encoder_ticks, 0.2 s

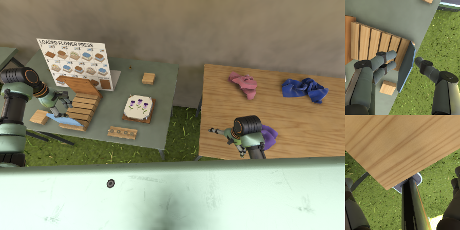R joints -21 14 121 13 -99 139, 300 -284 95, 0 -1 -100, -67 -74 1, 126, tips 0 -98 130, 12 96 133, -12 96 132. L joints 15 45 81 44 -98 -2, 470 521 189, 0 -1 -100, -100 -9 0, 35, tips 0 32 146, 12 -19 147, -12 -20 147. Torso joints 862. Base. Camera 115 -1 803, 45 -2 -89, -3 -100 0
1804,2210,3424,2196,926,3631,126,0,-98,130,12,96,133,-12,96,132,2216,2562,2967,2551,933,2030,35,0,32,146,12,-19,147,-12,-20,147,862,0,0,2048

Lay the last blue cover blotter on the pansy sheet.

1804,2209,3424,2195,926,3631,126,0,-97,130,12,97,132,-12,97,132,2205,2643,2913,2622,969,1830,20,0,19,146,12,-16,147,-12,-15,147,862,0,0,2048
